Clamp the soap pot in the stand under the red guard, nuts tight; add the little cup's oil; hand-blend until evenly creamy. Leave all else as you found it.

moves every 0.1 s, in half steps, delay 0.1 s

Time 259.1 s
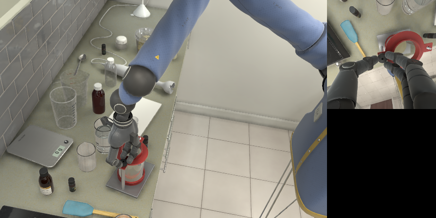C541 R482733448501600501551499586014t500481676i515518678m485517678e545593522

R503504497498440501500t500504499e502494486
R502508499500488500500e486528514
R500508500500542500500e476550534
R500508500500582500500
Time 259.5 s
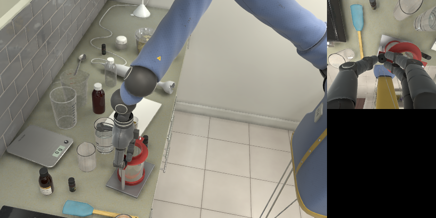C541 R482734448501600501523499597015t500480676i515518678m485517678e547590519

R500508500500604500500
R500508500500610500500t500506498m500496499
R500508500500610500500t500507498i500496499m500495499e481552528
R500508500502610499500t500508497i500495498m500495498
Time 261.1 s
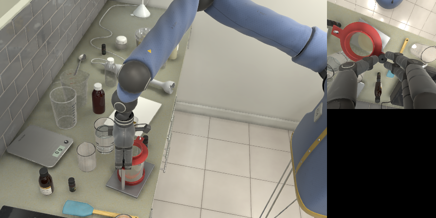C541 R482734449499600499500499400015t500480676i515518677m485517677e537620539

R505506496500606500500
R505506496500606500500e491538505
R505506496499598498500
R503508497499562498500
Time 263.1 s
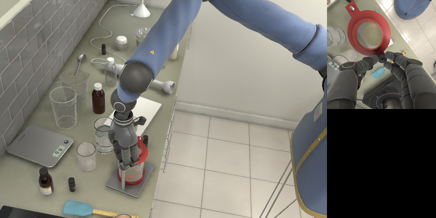C541 R482733448500600499564499423015t500480676i515518678m485517678e540609534

R502500499500406500500
R502500496500398500500
R503500497500394500500
R503500497500394500500e510464468
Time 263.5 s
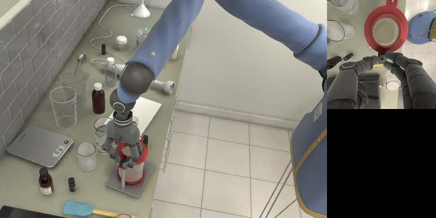C541 R482733448501600499598499483015t500480676i515518678m485517678e541604531

R503500497500394500500
R503500497501392502500
R503500497501392502500
R503500497500394500500e514464463
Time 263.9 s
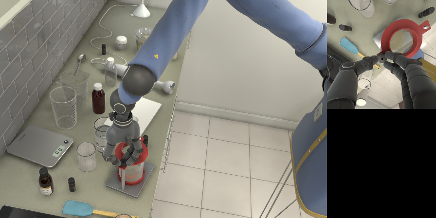C541 R482733448501600500582499557015t500480677i515518678m485516678e544595524

R503500497500394500500
R502500499500398500500
R502504499500432500500
R502506499500478500500e492516506
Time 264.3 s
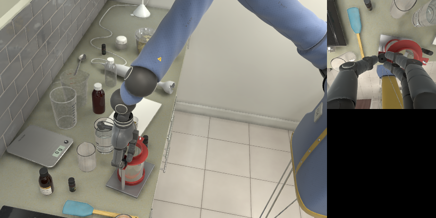C541 R482733448501600501522499597015t500480676i515518678m485517678e548587517

R502508499500532500500e478544533
R500508500500576500500
R500506500500600500500
R500506500500608500500t500507498m500496498
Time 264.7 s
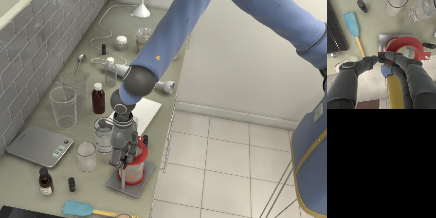C541 R482734448501600500550500587015t500480676i515518678m485517678e546592521

R500506500500610500500
R500506500500610500500t500508497i500495499m500495498e481550528
R501506502502610499500
R503506500502610499500
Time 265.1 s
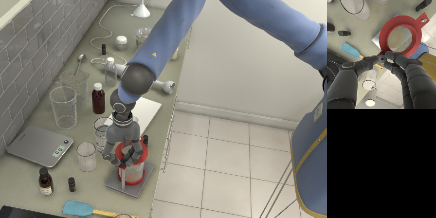C541 R482734448501600499596500527015t500480676i515518678m485517677e542601529

R503506500502604499500
R503506500500594500500e490532513
R503506500500592500500e492522506
R506506501503598500500
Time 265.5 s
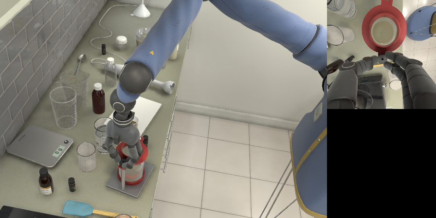C541 R482734448500600499591499458014t500481676i515519678m485517677e540608534

R506506501502602499500
R504506499500604500500e488544517
R504506499500604500500
R506506498500604500500
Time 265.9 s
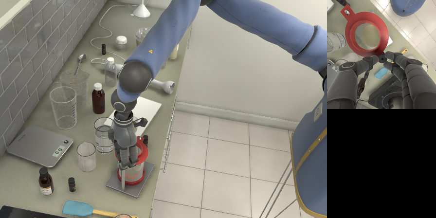C541 R482734448500600499540499408014t500480676i515518678m485517677e539614537

R504506499500604500500e489546512
R506506498502604499500
R505506496502606499500e491538505
R505506496500606500500
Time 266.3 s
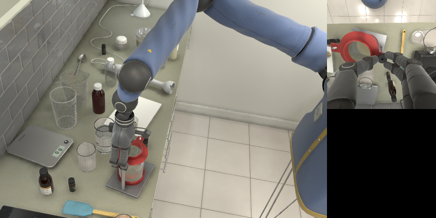C541 R482734449499600500468499405015t500480676i515518678m485517677e537621540

R505506496500602500500
R503506497500570500500
R503506497500532500500e496514498
hold
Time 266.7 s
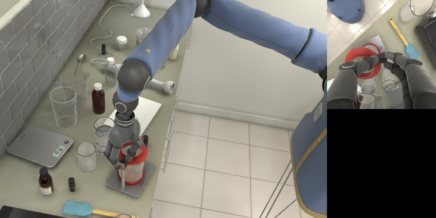C541 R483734448499600500421499439015t500480676i515518678m485517677e536627541

hold
R502502496e499496496
R502496496500496500500e504476492
R502496499500464500500e507460487
